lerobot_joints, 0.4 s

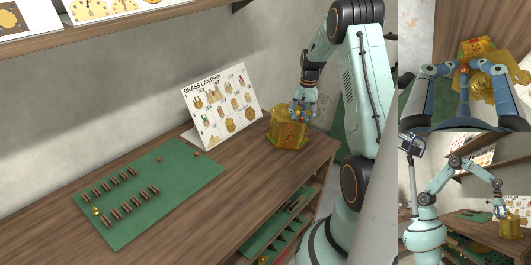R joints 49 39 89 5 49 -39, 366 -421 966, 0 0 -100, 98 -22 0, 23, tips 0 -20 146, 17 10 146, -17 10 147. Torso joints 312. Base. Camera -62 533 1587, 61 -55 -57, -69 -72 -5
{"j1.pos": 48.6, "j2.pos": 38.5, "j3.pos": 89.0, "j4.pos": 4.9, "j5.pos": 49.0, "j6.pos": -39.2, "grip.pos": 17, "thumb_x.pos": 0.0, "thumb_y.pos": -19.6, "thumb_z.pos": 146.3, "index_x.pos": 17.3, "index_y.pos": 10.0, "index_z.pos": 146.4, "middle_x.pos": -17.0, "middle_y.pos": 9.8, "middle_z.pos": 146.6, "t1.pos": 312.3, "forward.pos": 0.0, "left.pos": 0.0, "turn_left.pos": 0.0}

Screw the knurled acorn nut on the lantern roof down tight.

{"j1.pos": 48.6, "j2.pos": 38.7, "j3.pos": 88.7, "j4.pos": 4.7, "j5.pos": 49.5, "j6.pos": -92.9, "grip.pos": 17, "thumb_x.pos": 0.0, "thumb_y.pos": -19.1, "thumb_z.pos": 146.3, "index_x.pos": 17.6, "index_y.pos": 10.1, "index_z.pos": 146.5, "middle_x.pos": -16.7, "middle_y.pos": 9.9, "middle_z.pos": 146.5, "t1.pos": 312.3, "forward.pos": 0.1, "left.pos": -0.1, "turn_left.pos": 0.0}
